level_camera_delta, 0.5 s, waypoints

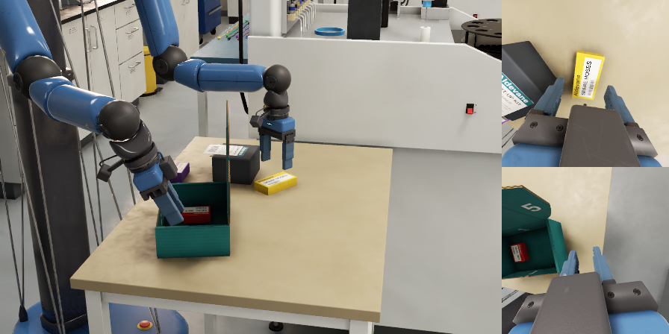R -155 586 1248, 40 91 15, 5 14 -99, 29. L 63 669 1750, 0 100 0, 66 0 -75, 74. Base. Camera 746, 0 37 93, 100 1 0

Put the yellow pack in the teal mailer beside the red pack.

R501500500 L495551498500499501496 B500500500
